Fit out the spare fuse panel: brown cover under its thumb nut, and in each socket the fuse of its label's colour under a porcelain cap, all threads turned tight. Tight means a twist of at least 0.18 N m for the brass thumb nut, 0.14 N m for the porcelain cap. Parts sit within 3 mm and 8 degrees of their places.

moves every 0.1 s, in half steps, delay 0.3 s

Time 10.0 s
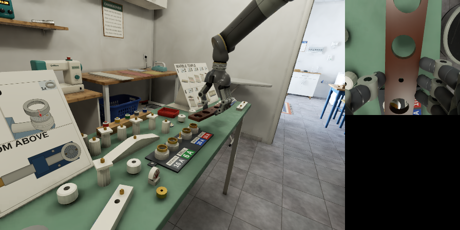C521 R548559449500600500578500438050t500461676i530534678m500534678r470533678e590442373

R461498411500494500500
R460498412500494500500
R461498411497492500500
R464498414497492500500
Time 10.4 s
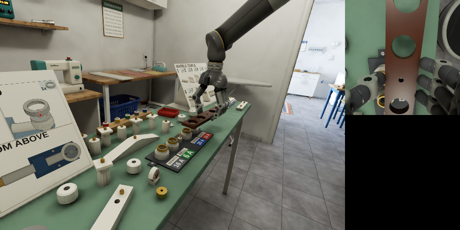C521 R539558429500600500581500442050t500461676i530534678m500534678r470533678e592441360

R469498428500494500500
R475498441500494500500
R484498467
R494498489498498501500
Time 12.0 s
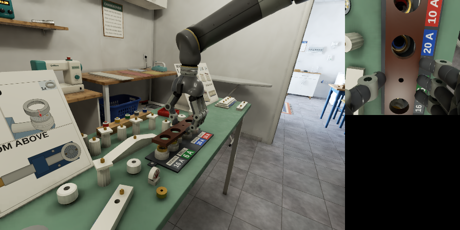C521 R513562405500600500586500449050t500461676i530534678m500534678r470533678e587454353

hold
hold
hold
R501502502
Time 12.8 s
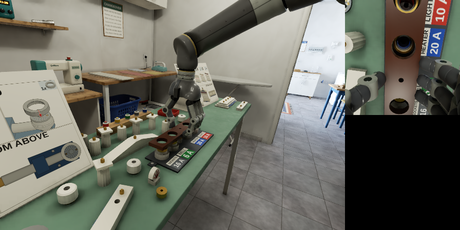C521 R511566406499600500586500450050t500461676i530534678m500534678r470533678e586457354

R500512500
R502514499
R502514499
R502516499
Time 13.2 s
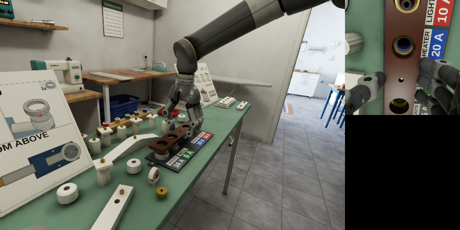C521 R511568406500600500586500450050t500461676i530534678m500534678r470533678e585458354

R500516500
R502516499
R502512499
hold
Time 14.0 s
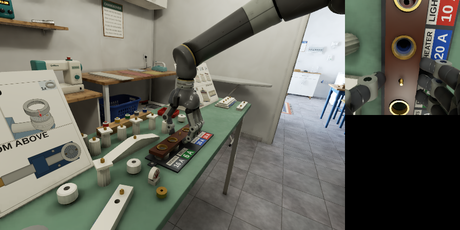C521 R511573406500600500586500450050t500461676i530534677m500534678r470533678e584461354

Rt500498500i500502500m500502500r500502500
Rt500497500i500503500m500503500r500503500
R500498500t500495500i500504500m500504500r500504500
R500486500t500493500i500508500m500508500r500509500
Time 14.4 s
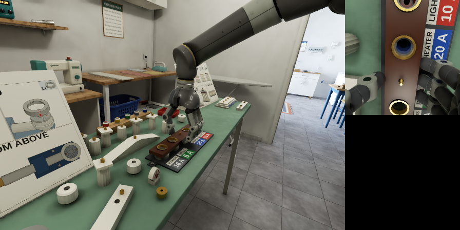C521 R511573406500600500586500450052t500460676i530535678m500535678r470534678e584461354

R500472500500498500500t500496500
R502458499500490500500m500506500
R501450494500482500500t500499500m500503500
R495442481500478500500
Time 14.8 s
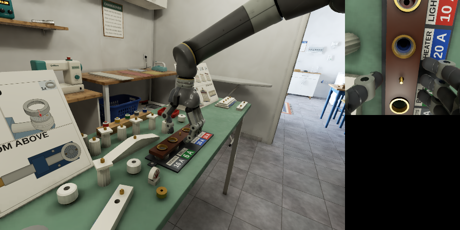C521 R511571406500600500586500450062t500455676i530541678m500540678r470540678e584460354

R493442465502478499500
R492458453502478499500
R492480451499478498500
R494494469499486498500
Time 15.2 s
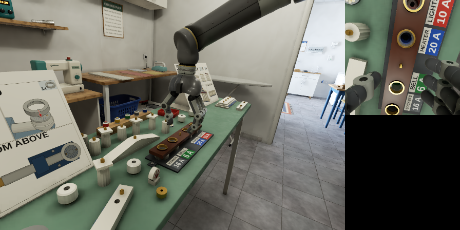C521 R510559403499600500592501462067t500454676i530544678m500544678r470544678e587453354

hold
hold
hold
Ri500501501r500501500
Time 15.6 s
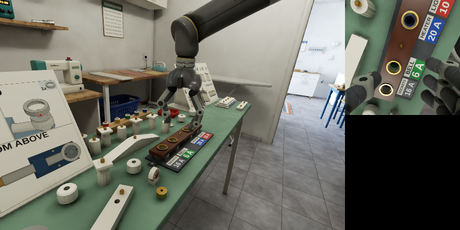C521 R509555395500600500597500474067t500454676i530544678m500544678r470544678e590450350

Rt500493503i500513502m500507502r500511502
Rt500479505i500535502m500522504r500534501
Rt500464503i500555494m500534502r500565488
Rt500461498i500557484m500533499r500559485
Rt500474497i500540483m500526496r500541483
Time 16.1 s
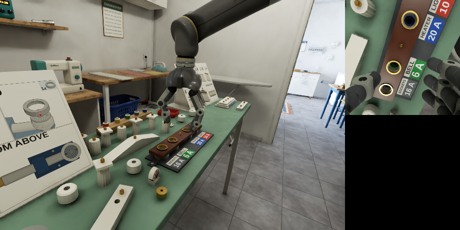C521 R509555395500600500597500474074t500450677i530551679m500548679r470550679e589450350

Ri500522487m500515497r500522485
Rt500491497i500512492r500513490
Rt500496498i500509493
R501500494500500503500t500501499i500507494m500496500
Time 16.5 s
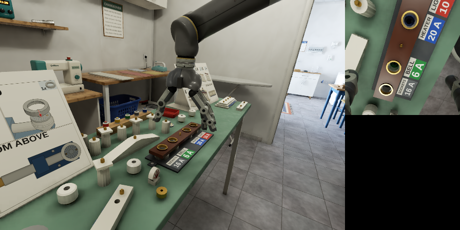C521 R509555395500600500597500474150t500412678i530612666m500586679r470614665e589450350

R498504471501496512500t500511500i500505496m500488500
R493506442502490522500t500511500
R490508419501488524500t500510499m500490499e535474440
R487510409502488522500t500508499m500490499e535480440
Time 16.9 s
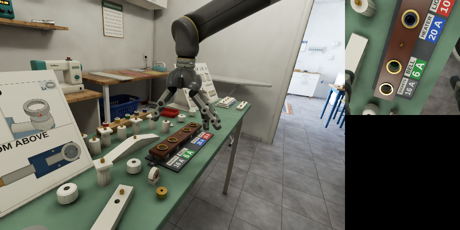C521 R509555394499600500597501474152t500409676i530622659m500590678r470625657e590449350

R485512405502486519500t500507499m500489499
R483510404501484514500t500506500m500488500
R483508404500482503500t500507500m500487500
R482510402501482492500t500507500m500487501
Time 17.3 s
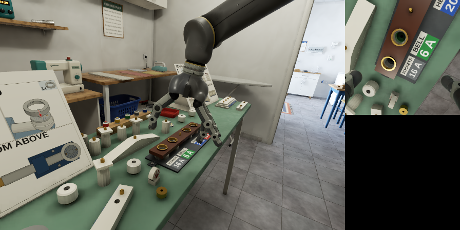C521 R505558376481598500597518483127t500423676i530625657m500573678r470625657e596444339

R479512402502484483500t500508499m500487500
R480512406502486480500t500508499m500488500
R481512421503488478500t500509500m500488500
R486514440504482476500t500509500m500488500
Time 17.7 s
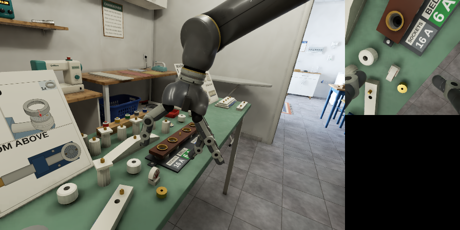C521 R501560354482598498598518496104t500430676i530625657m500558678r470625657e599446331

R493512468503448485500t500510500m500488500
R498504491501412494500t500510500m500488500
R501496502497396500500t500510500m500488500
R501496502498400501500t500511500m500495500
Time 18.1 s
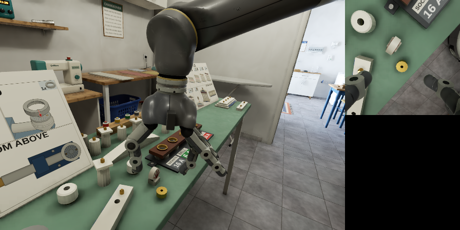C521 R498563338499600501599501512081t500439676i530625657m500543678r470625657e593461329

R498500501500438500500t500512500m500495500
R500500500500480500500t500512500
Rt500512500
Rt500512500
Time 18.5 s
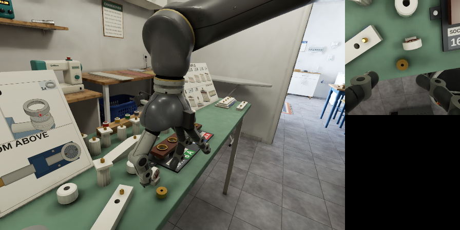C521 R498563338500600500566500575058t500451676i530625657m500532678r470625657e591459335

Rt500503500i500499501m500494499r500499500
Rt500508498i500496503m500484496r500496503
R501506502t500504500i500499500m500501500r500500499
R500526503i500501499m500505501
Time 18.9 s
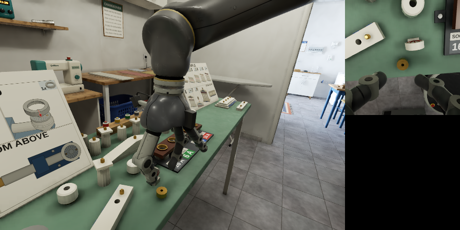C521 R498563338500600500564500577043t500464676i530625657m500530678r470625657e591459336

R498544504r500503498
R498548504r500501500
R500544503r500500501
R501534502r500499501
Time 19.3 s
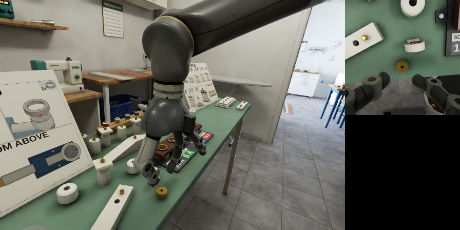C521 R498566339500600500564500577036t500468676i530624657m500527678r470624657e590460336

R500528500
R498522501
R501516502
R500506500
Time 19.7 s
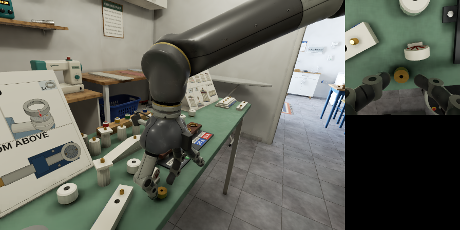C521 R497575339500600500564500577038t500468676i530625657m500529678r470624658e588466336

hold
hold
Rt500505500i500501499m500495500r500504496
Rt500509500m500488497
Rm500487496
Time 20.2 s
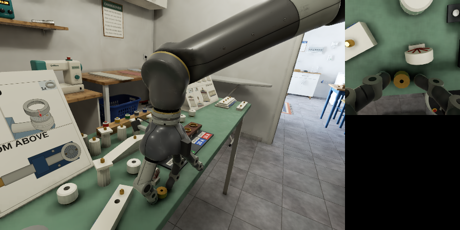C521 R497578339500600500564500577038t500468676i530625657m500529678r470624658e587468336

Ri500501499m500487496
Rt500504500m500487495
R501500502t500506499
Rt500510498m500488495
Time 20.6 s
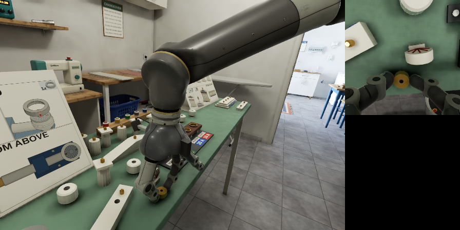C521 R497578339500600500564500577022t500474676i530626656m500520676r470625657e587468336

Rt500513497
Rt500516495
Rt500518494
hold
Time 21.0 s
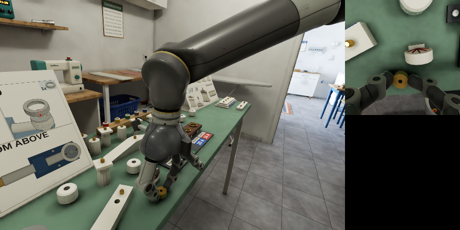C521 R497578339500600500564500577021t500474677i530626655m500518675r470625656e588468336

hold
R500486500
R501470502498498501500
R511456507497492510500
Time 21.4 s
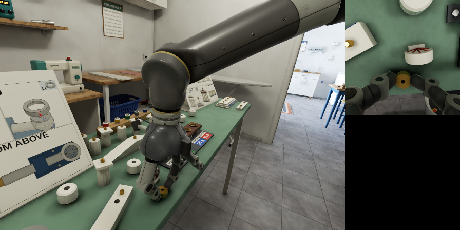C521 R497578339500600500564500577020t500479676i530626655m500522676r470625656e588468336

R521456511498488517500e538416483
R518470506498490514500e529442485
R508490501e511482494
hold
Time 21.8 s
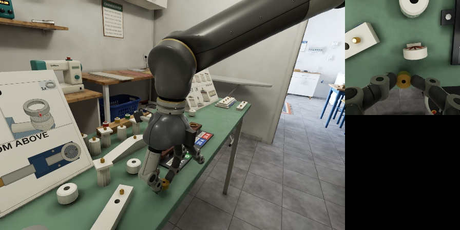C521 R498573340497600499562503579020t500480676i530626655m500522676r470625656e590461336

hold
hold
hold
R522488518501494507500
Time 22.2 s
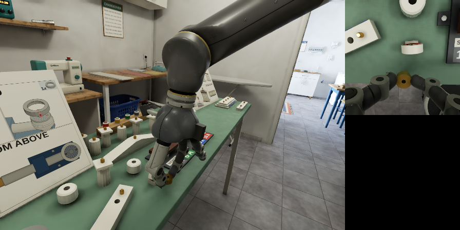C521 R500570341491600498558507581020t500480676i530626655m500523676r470625656e594454334

R547474534501486517500
R564468549502482522500
R568474561503478520500
R561480572506476518500
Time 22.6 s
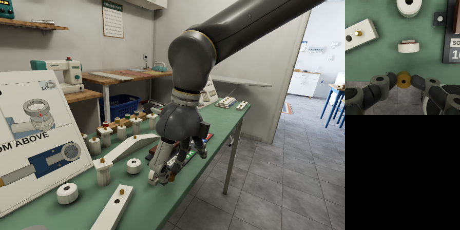C521 R503568343487599498555509583020t500480676i530626655m500523676r470625656e595450334

R554484579508474514500
R545486587512474509500
R530490591514474505500
R511494593513474497500
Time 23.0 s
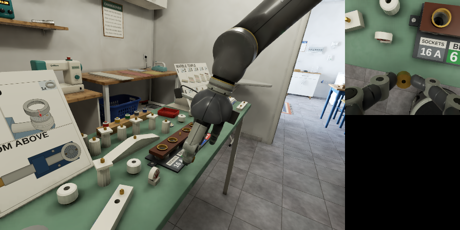C521 R517563357472596497537514592020t500480676i530626655m500523676r470626656e605429343

R495494595513474490500
R480494594512474486500
R467498591509476483500
R455498586507478479500
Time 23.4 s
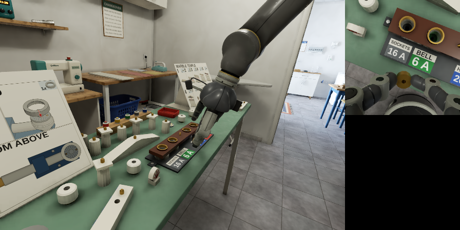C521 R522560377470595501517505598020t500480676i530626655m500523676r470626656e608422357

R446498580504478476500
R444498569502480476500
R448500553499482476500
R463500534498466478500
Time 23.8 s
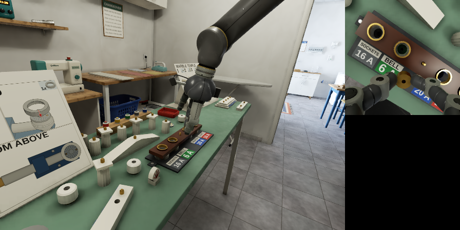C521 R514560396484599502499498600020t500480676i530626655m500523676r470626656e600429366

R483500514500430490500
R497498502499402498500
R502496499500394503500
R500498500500394503500
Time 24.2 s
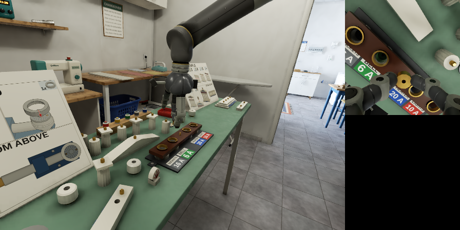C521 R506560406500600500481500598020t500480676i530626655m500523676r470626656e589446375

R500500500500394500500
R500500500500394500500
R500498500500394500500
R502498499500394500500
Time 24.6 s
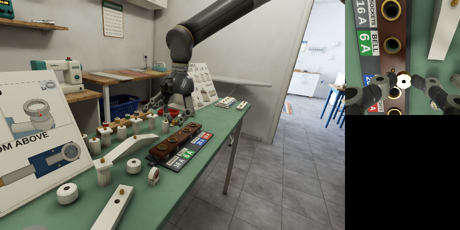C521 R505560407500600500412500547020t500480676i530626655m500523676r470626656e590445383

R500500500500394500500
R500500500500394500500
R501500502500394500500
R501500502500396500500
